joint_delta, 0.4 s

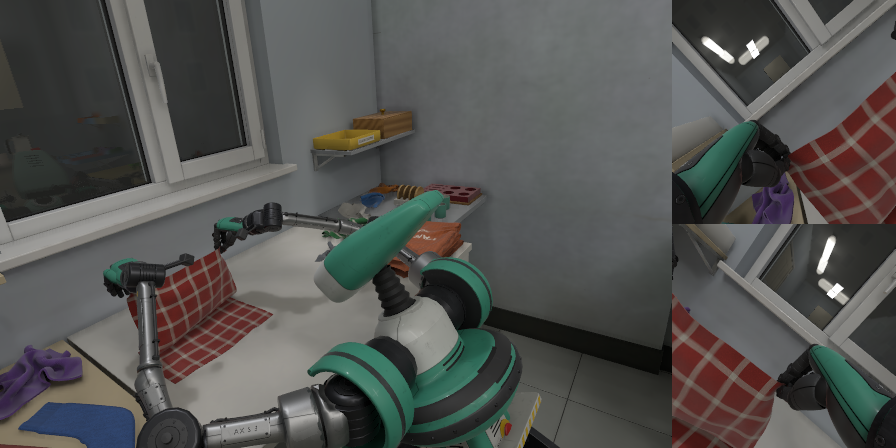R joints 133 22 -77 81 49 -62 52, 768 10 985, 53 13 -84, 81 20 54, 0, tips 13 44 124, 21 50 126, 5 52 126, -13 47 122, -28 49 110. L joints 119 57 -57 91 62 -60 24, 756 281 986, 53 -7 -84, -83 13 -54, 0, tips 15 -51 120, 21 -57 126, 4 -51 124, -13 -49 122, -27 -51 110. Torso joints 23. Base. Camera -220 649 1442, 60 -72 -35, -79 -61 -9

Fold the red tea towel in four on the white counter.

R500456502365502617430500t506530485i499483492m500490495r500501500l500500500 L514422501377469572453500t504484491i498518492m501504498r500500500l500500500 T501 B500500500
